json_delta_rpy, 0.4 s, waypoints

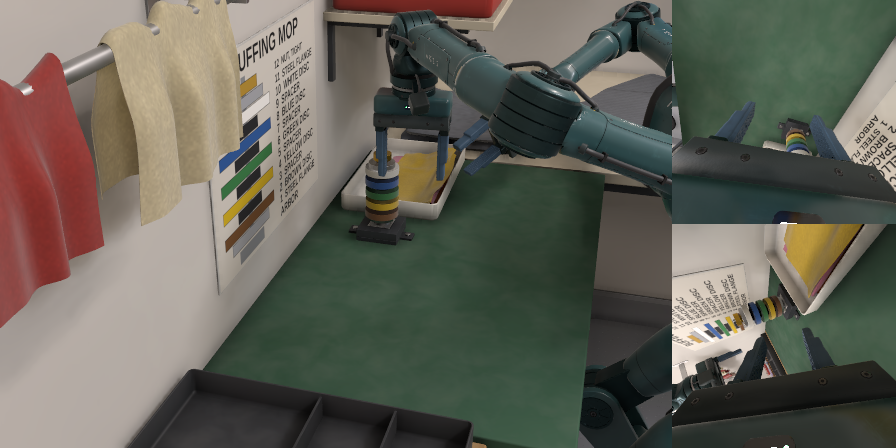R 448 -122 113, 59 66 -46, -31 -35 -89, 50. L 491 140 190, 0 0 -100, 100 9 0, 78. Base. Camera 229 1330 700, 28 -85 -44, -95 -30 -1

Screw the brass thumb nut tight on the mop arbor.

{"right": {"position": {"x": 0.0, "y": -0.1, "z": 0.0}}, "left": {"position": {"x": -43.0, "y": 29.0, "z": -0.4}, "rotation": {"roll": 0.2, "pitch": 0.5, "yaw": 0.0}}, "base": {"forward": -0.1, "left": -0.2, "turn_left": 0.0}}
